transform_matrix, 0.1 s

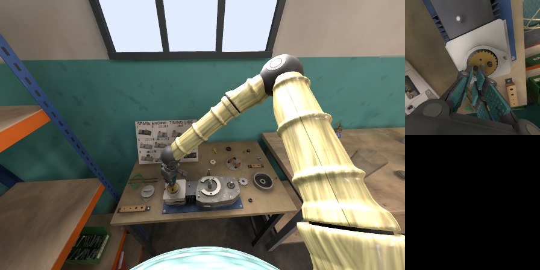R 576 136 929, 13 17 -98, -78 62 0, 11. Camera 137 -6 1576, 79 -6 -61, -7 -100 0
matrix: -0.609 -0.782 0.133 0.576 -0.764 0.623 0.168 0.136 -0.214 0.000 -0.977 0.929; gripper: 0.011

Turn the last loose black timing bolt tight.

matrix: -0.610 -0.782 0.129 0.575 -0.764 0.623 0.168 0.136 -0.212 0.004 -0.977 0.929; gripper: 0.022
